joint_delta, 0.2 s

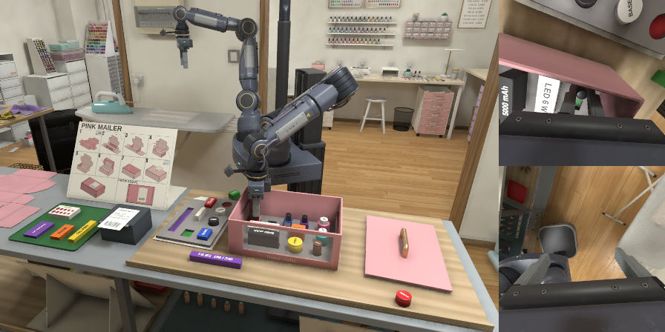R joints 26 -3 24 78 -19 103 -6, 344 -342 434, 0 0 -100, 0 -100 0, 110. L joints -62 -37 -99 120 -65 58 -22, 229 481 69, 0 0 -100, -31 -95 0, 17. Torso joints 563. Base. Camera 520 1418 655, -25 -88 -40, -96 27 0

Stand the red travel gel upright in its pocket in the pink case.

L499498497501497499501515 B500500500
